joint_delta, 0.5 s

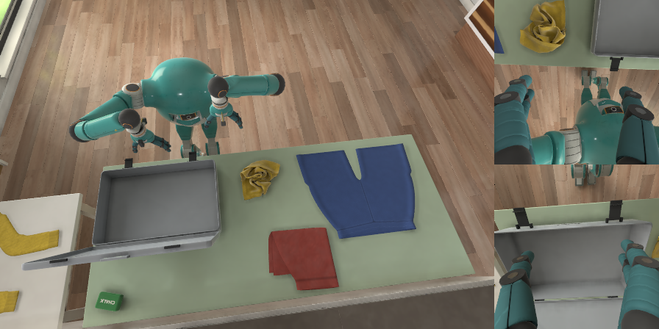R joints 132 61 -54 104 118 -115 -8, 422 -121 283, 0 0 -100, 0 100 0, 126, tips 0 -75 146, 12 74 147, -12 74 147. L joints 159 79 -79 101 -48 115 -23, 385 211 366, 0 0 -100, 0 -100 0, 126, tips 0 75 145, 12 -74 147, -12 -74 147. Torso joints 341. Base. Camera 989 246 1269, -41 5 -91, 10 99 0

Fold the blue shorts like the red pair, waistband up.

R500501500501500500500500 L500499500500500500501500 B510592490
